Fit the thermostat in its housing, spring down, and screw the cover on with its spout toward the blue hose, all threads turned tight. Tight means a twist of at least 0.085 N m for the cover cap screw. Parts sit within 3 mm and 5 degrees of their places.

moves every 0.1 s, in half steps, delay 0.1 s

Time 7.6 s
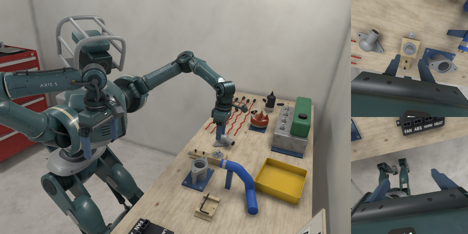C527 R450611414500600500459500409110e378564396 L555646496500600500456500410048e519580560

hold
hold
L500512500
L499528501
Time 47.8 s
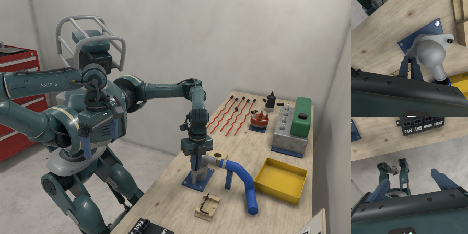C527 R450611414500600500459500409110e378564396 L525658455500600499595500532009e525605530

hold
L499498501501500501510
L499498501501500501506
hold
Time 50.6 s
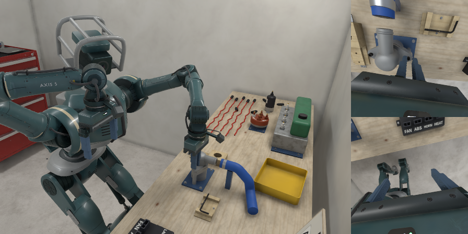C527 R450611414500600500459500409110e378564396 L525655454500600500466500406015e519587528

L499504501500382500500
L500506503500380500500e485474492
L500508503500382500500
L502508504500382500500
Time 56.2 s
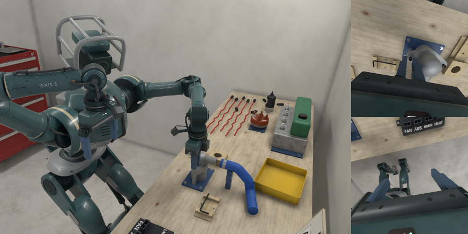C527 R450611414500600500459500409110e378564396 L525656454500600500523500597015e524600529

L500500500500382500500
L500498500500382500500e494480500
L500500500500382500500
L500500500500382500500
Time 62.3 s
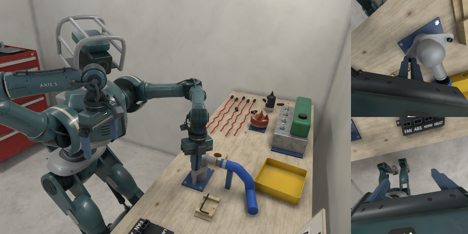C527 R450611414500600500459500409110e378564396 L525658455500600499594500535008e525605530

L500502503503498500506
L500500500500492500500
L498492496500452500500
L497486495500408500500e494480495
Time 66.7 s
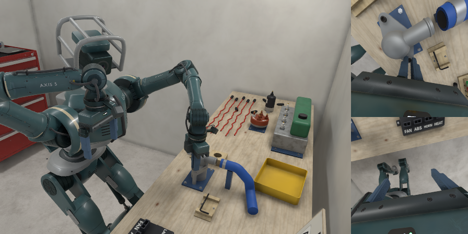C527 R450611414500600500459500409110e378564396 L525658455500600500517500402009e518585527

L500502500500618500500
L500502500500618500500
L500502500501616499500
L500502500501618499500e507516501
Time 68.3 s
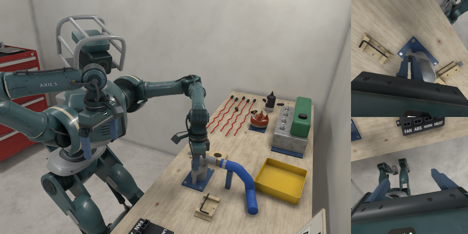C527 R450611414500600500459500409110e378564396 L525658455500600500503500600009e524601530

L499502501500618500500
L499502501501620499500
L499502501503608500500e500504497
L499502501503568500500
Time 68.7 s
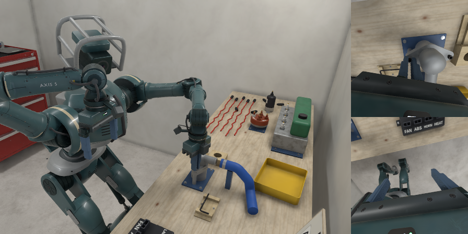C527 R450611414500600500459500409110e378564396 L525658455500600499584500555009e525604530

L499502501501528501500
hold
hold
L499502501500498500510
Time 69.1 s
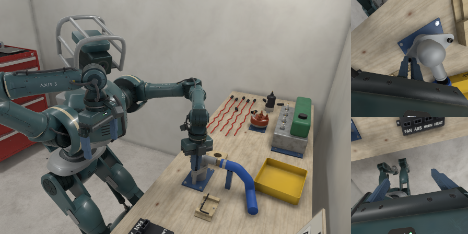C527 R450611414500600500459500409110e378564396 L525658455500600500593500536009e525604530

L499502501500498500506
hold
hold
L501498499500492500500
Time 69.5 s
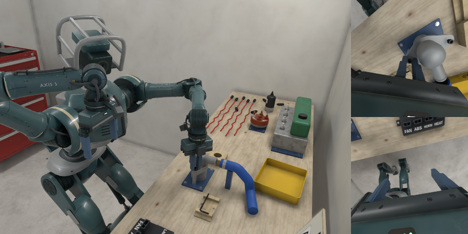C527 R450611414500600500459500409110e378564396 L525658455500600500593500536015e525604530

L500494497500452500500
L498488496500408500500
L497488495500388500500
L497492497500382500500e494480498
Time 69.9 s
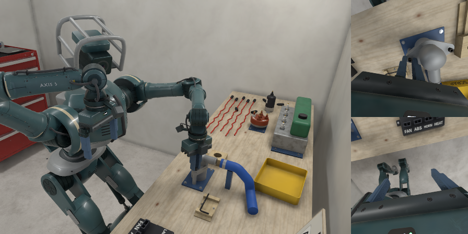C527 R450611414500600500459500409110e378564396 L525657454500600500576500565015e525603530

L500496500500382500500e494478498
L500498500499382501500
L500500500499380501500
L500502500500382500500
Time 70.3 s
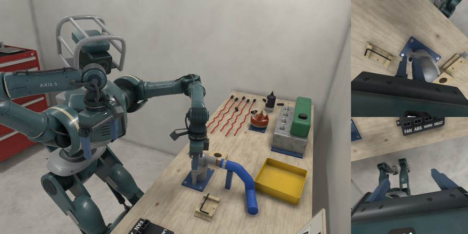C527 R450611414500600500459500409110e378564396 L525656454500600500500500600015e524599529

L500500500500384500500
L500500500499382499500e494480500
L500500500499384499500
L500500500500382500500
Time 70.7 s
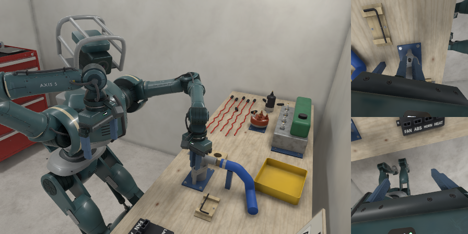C527 R450611414500600500459500409110e378564396 L525656454501600500417500556015e523595529

L500500500499382501500
L500500500499382501500e491478498
L500500500500384500500
L500498500500384500500
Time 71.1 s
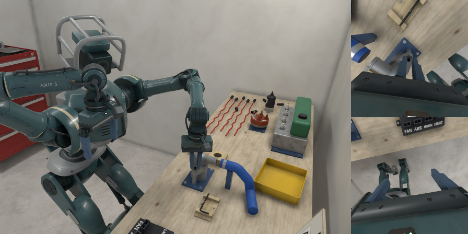C527 R450611414500600500459500409110e378564396 L525656454500600500404500473015e521591528

L500500500500382500500
L500500500500382500500
L500500500499382499500e487474494
L500500500499384499500
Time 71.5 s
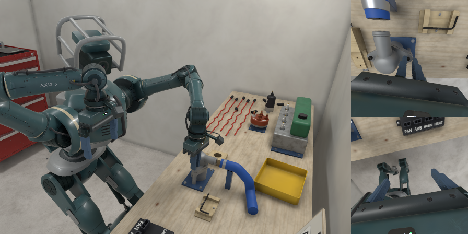C527 R450611414500600500459500409110e378564396 L525656454500600501448500414015e520588528

L500502500499382501500
L500506503499384501500
L502508504500384500500
L500508503500382500500e481474488
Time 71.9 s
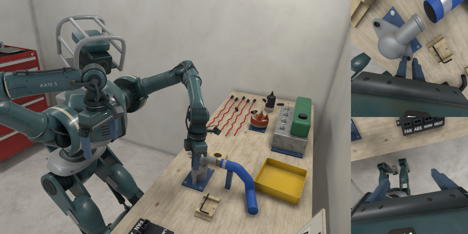C527 R450611414500600500459500409110e378564396 L525657454500600500531500405015e517583527

L501506501500382500500e478472486
L500504500500392500500
L500502500500432500500
L500502500500474500500
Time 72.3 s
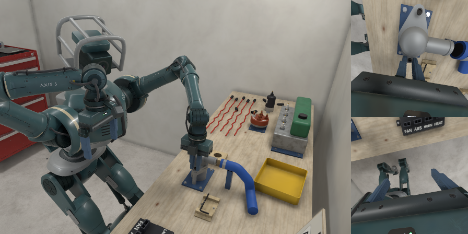C527 R450611414500600500459500409110e378564396 L525658455500600500592500460015e513578524

hold
hold
L500500500500500500485
hold
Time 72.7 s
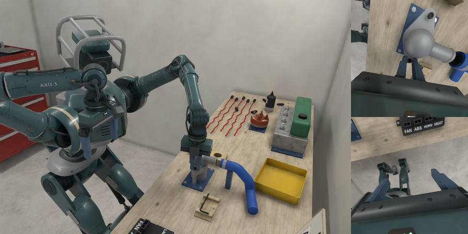C527 R450611414500600500459500409110e378564396 L525659455500600500596500471015e512577524

hold
hold
L499500501500508500500
L499500501500548500500
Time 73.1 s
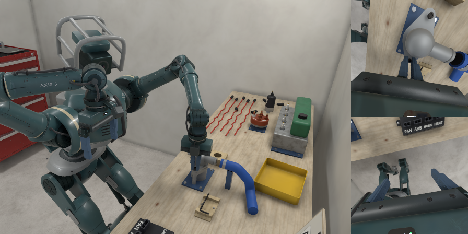C527 R450611414500600500459500409110e378564396 L525659455500600500596500471009e512577524

L499500501500592500500
L499500501500614500500
L500500500501616501500
L500498500501616501500
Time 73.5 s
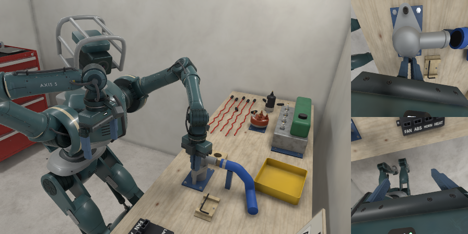C527 R450611414500600500459500409110e378564396 L525659455500600500557500418009e516582526

L500498500500618500500
L500498500500618500500
L500498500500618500500
L501498499500616500500
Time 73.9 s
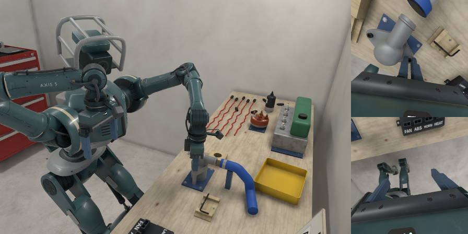C527 R450611414500600500459500409110e378564396 L525659455500600501475500403009e520588528

L501498499500618500500e509518505
L501498499500616500500
L501498499499618499500
L501498499499618499500
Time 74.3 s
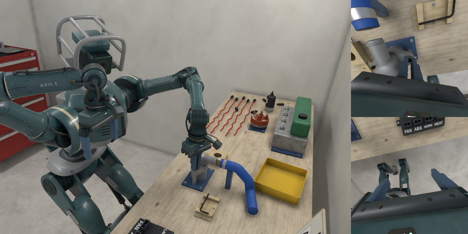C527 R450611414500600500459500409110e378564396 L525659455500600501416500446009e521591529

L500498497500618500500
L500498497500618500500
L499498499500618500500e504512501
L499498499500618500500
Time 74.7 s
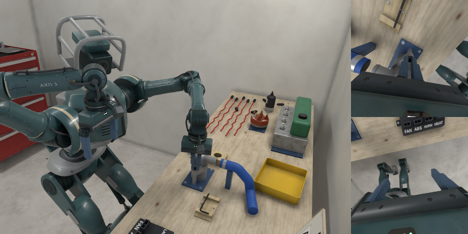C527 R450611414500600500459500409110e378564396 L525659455500600501404500529009e523596529

L499498499500618500500
L499498499500620500500
L499498499500618500500
L499498499500618500500
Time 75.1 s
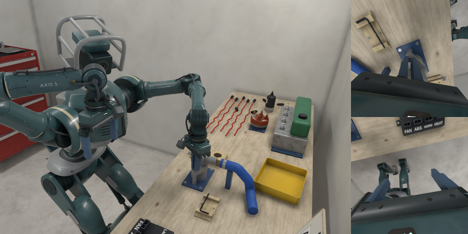C527 R450611414500600500459500409110e378564396 L525659455500600500471500596009e524600530

L497498500501618501500
L497496500501618501500e501508499
L497496500501618499500
L499496501501618499500
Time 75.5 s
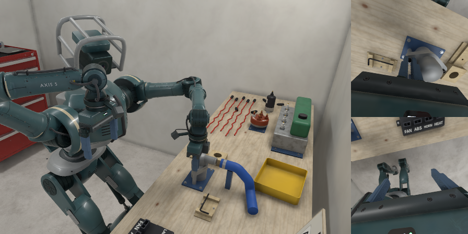C527 R450611414500600500459500409110e378564396 L525659455500600500544500590009e525602530

L499496501501610501500
L499496501501568501500
L499496501500526500500
hold
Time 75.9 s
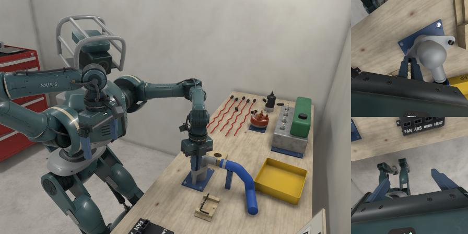C527 R450611414500600500459500409110e378564396 L525659455500600500593500537009e525604530

hold
L499496501501498499510
L499496501501498499506
hold
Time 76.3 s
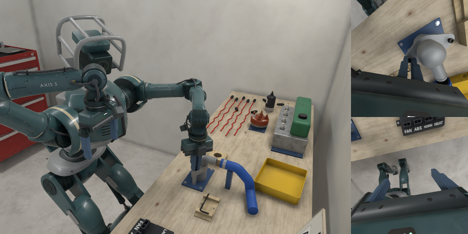C527 R450611414500600500459500409110e378564396 L525658455500600500593500536014e525604530

hold
L500500500500492500500
L499494499500454500500
L498488496499410501500e496482496
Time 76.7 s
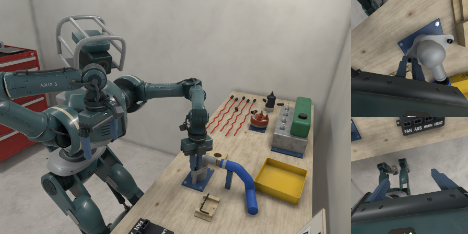C527 R450611414500600500459500409110e378564396 L525658455500600500591500542015e525604530

L498490496499388501500e494478498
L500492497500384500500e494480498
L500496500500382500500e496486499
L500498500499384501500
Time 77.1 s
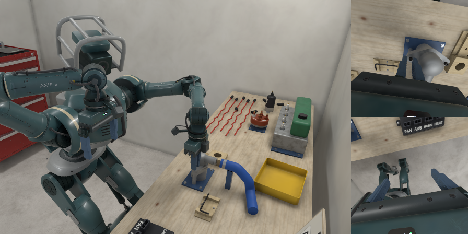C527 R450611414500600500459500409110e378564396 L525656454500600500533500595015e524599529

L500500500499384501500
L500500500500384500500
L500500500500384500500e494480498
L500500500500386500500
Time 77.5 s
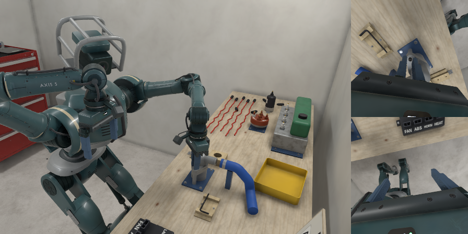C527 R450611414500600500459500409110e378564396 L525656454500600500450500587015e523597529

L499500499499384499500
L499500499499382499500
L500500500499382501500e493480499
L500500500499384501500
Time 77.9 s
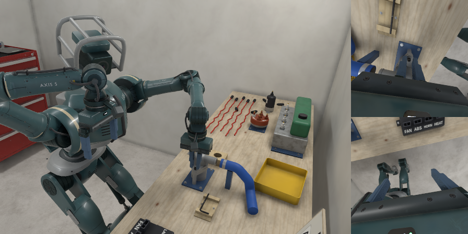C527 R450611414500600500459500409110e378564396 L525656454501600500404500530015e522594529

L500500500500382500500
L500500500500384500500
L500498500500384500500
L500500500500384500500e487474497
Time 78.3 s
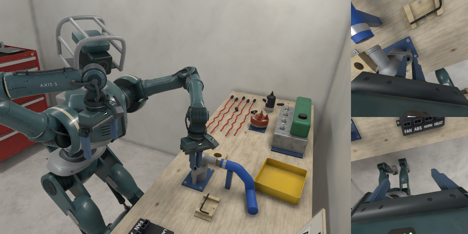C527 R450611414500600500459500409110e378564396 L525656454500600500421500439015e520589528

L501504501500384500500
L501506501499386499500
L502508504499384499500
L500508503499384501500
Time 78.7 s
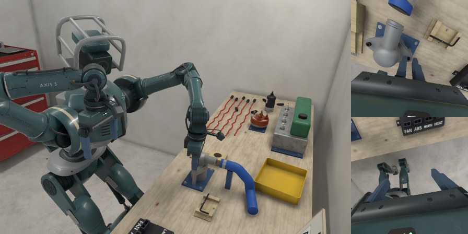C527 R450611414500600500459500409110e378564396 L525657454500600500483500401015e518585527

L499506501499384501500e484476491
L500504500500394500500
L500502500500432500500
hold
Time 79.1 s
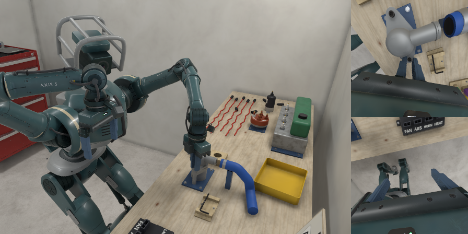C527 R450611414500600500459500409110e378564396 L525658455500600500566500425015e515580525

L501500501500496500500
L500500500
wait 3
L500500500500500500485
hold
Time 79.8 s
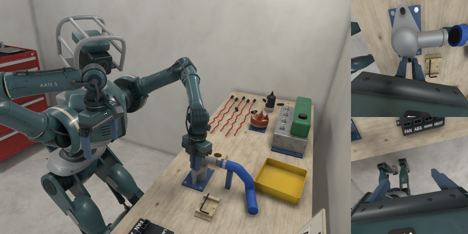C527 R450611414500600500459500409110e378564396 L525658455500600500570500429015e515580525

hold
hold
hold
hold
L500500500500526500500
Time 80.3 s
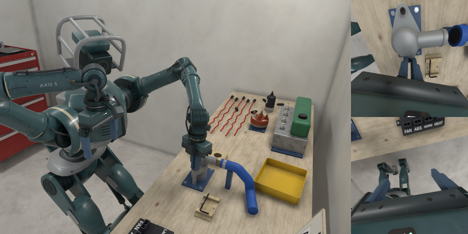C527 R450611414500600500459500409110e378564396 L525658455500600500570500429009e515580525

L500500500500570500500
L500500500500602500500
L500500500500612500500
L500500500500616500500
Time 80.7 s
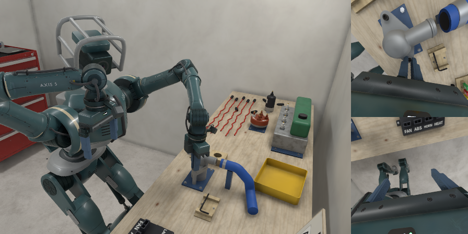C527 R450611414500600500459500409110e378564396 L525658455500600500534500406009e517583527

L500500500500614500500
L501500499501614499500
L501500499501616499500e509518502
L501500499500614500500
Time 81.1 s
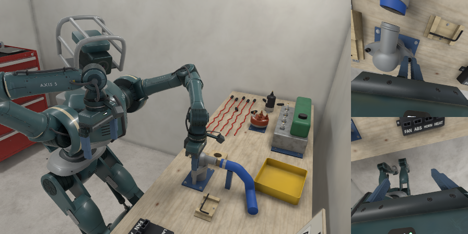C527 R450611414500600500459500409110e378564396 L525658455500600500452500412009e520588528

L501500499500614500500
L501500499500614500500
L500500497500614500500
L500500497500614500500
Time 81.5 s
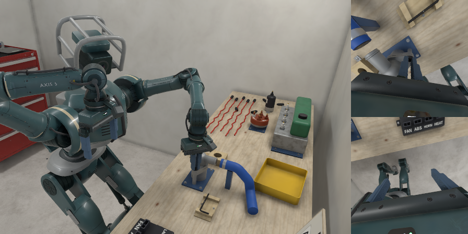C527 R450611414500600500459500409110e378564396 L525658455500600500401500488009e522594529

L500500497500616500500e504512501
L499500499500616500500
L499500499500616500500
L499500499500616500500
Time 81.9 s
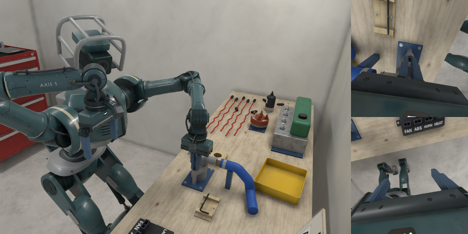C527 R450611414500600500459500409110e378564396 L525658455500600500419500558009e523596530

L499500499500616500500
L499500499501616501500
L497500500501616501500
L497500500500590500500
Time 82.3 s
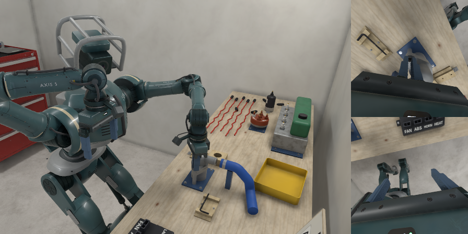C527 R450611414500600500459500409110e378564396 L525658455500600500489500599009e524600530

L497500500500544500500
hold
hold
hold
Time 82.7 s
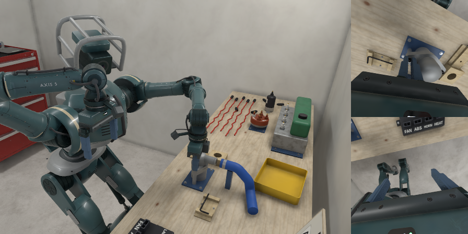C527 R450611414500600500459500409110e378564396 L525658455500600500530500596009e525602530

hold
L499500501501540501500
L499500501503578500500e499498499
L499500501501594499500
L500500500500588500500
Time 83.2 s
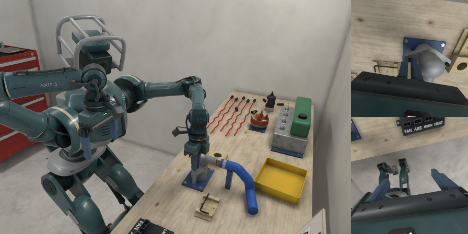C527 R450611414500600500459500409110e378564396 L525658455500600500568500574009e525602530

L500500500500558500500
L501500499500522500500
hold
hold
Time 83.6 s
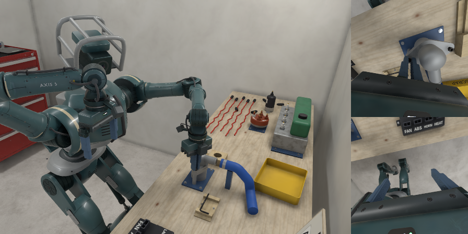C527 R450611414500600500459500409110e378564396 L525658455500600500584500554008e525603530

hold
L500500500500500500510
L500500500500500500507
hold
hold
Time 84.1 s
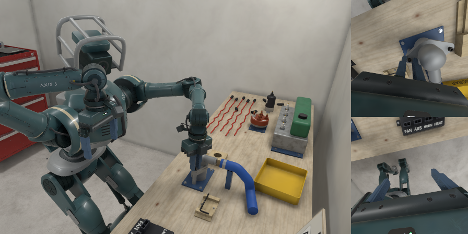C527 R450611414500600500459500409110e378564396 L525658455500600500584500554018e525603530

L500500500
L500500497
L498498496
L498494496500498500500
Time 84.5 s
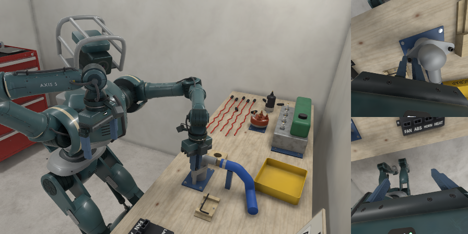C527 R450611414500600500459500409110e378564396 L525658455500600500584500554015e525603530

L499484499500476500500
L499476499499442499500
L501470499499412499500
L500468500499394501500
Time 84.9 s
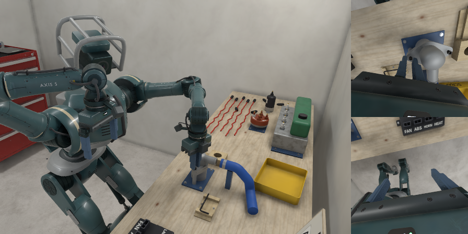C527 R450611414500600500459500409110e378564396 L525655454500600500572500570015e524601529

L501468501499386501500e492468501
L502470504500382500500
L505474510500382500500
L508478518500380500500
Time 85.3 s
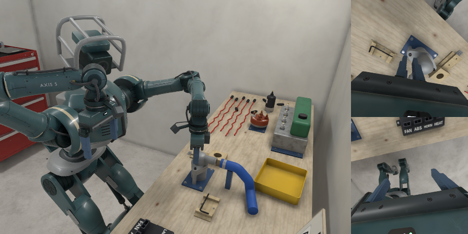C527 R450611414500600500459500409110e378564396 L525648455501600500487500599015e522593530

L511486523499382501500
L513490528499380501500e497474527
L515496529500382500500e495472527
L515498529500382500500e495476527
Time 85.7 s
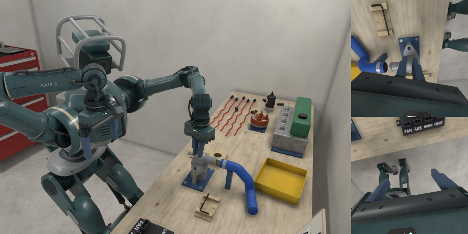C527 R450611414500600500459500409110e378564396 L527645459500600500422500563015e522590534

L515500529500380500500e495480527
L513500530500382500500e495478527
L513500530500382500500e493478526
L516498530500382500500e492478525
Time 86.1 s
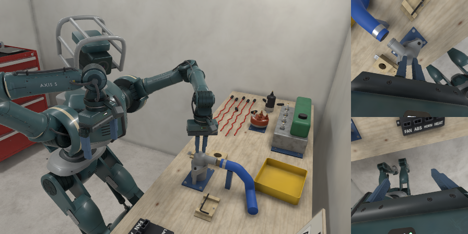C527 R450611414500600500459500409110e378564396 L530645465500600500402500481015e521585539

L515500529500382500500e491478522
L515500529500380500500e490476523
L513502528499380499500e489476522
L513506528500382500500e487478518
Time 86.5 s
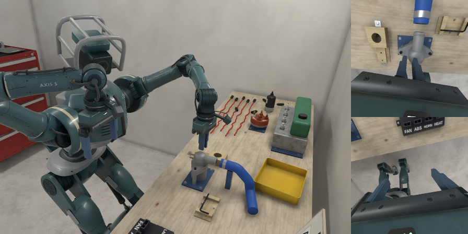C527 R450611414500600500459500409110e378564396 L534645472500600500451500413015e519580544

L512512526500382500500e488480513
L510518522500382500500e488480508
L508522515500382500500
L505528507500380500500e497498497
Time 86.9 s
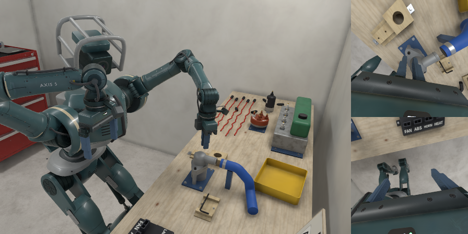C527 R450611414500600500459500409110e378564396 L536648478500600500546500411015e516575547

L500530500500388500500e501502493
L499532499500402500500
L497528497499428499500
L498522496499466499500
